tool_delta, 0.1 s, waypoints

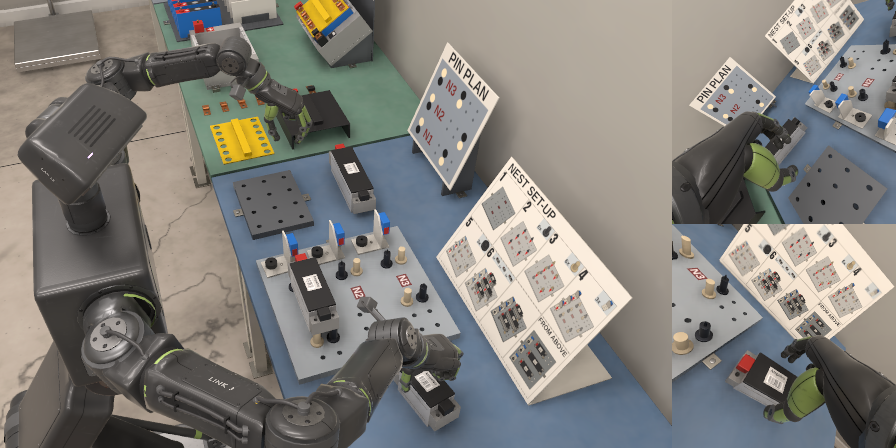R 166 1100 753, -1 100 0, 85 1 52, 78, tips 15 0 124, 24 93 125, 6 93 125, -10 40 66, -21 39 59. L -115 954 1303, 0 100 -1, -100 0 4, 34, tips 15 -23 124, 24 -72 125, 6 -71 125, -10 -40 66, -21 -39 59. Base. Camera 1174, 0 69 73, 100 0 0

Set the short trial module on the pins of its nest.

R500504527500500502499t500500500i500500500m500500500r500500500l501500499 L500500500500500501501t500501500i500500500m500500500r500500500l500500500 B500501500
